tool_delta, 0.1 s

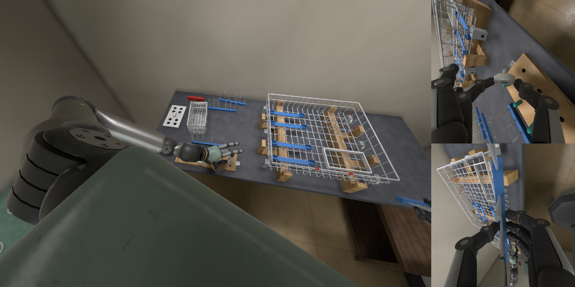R 609 443 61, -14 76 64, -24 60 -77, 9, tips 0 -15 145, 23 12 146, 0 12 146, -23 12 147. L 63 648 319, 75 63 20, -57 77 -30, 33, tips 0 28 145, 23 -82 143, 0 -22 147, -23 -82 143. Base. Camera 732, 0 85 53, 100 0 0

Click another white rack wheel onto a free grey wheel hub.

R500500500500500500491t500512495i500493497m500494498r500493497 L526469540503503456485t500494499i500503502m500509497r500503502 B500500500
